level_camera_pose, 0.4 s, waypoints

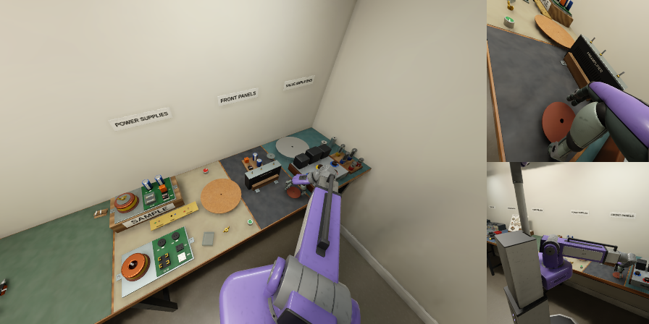R 303 803 546, -1 100 0, -90 0 44, 83, tips 15 1 124, 23 99 121, 6 99 124, -9 31 77, -18 32 69. Base. Camera 836, 0 72 70, 100 0 0
R576701386499600500410500544083t500500500i500500500m500500500r500500500l500500500 B500500500

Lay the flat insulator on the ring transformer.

R575704387499600500410499544093t500491497i500503499m500504499r500500501l500501502
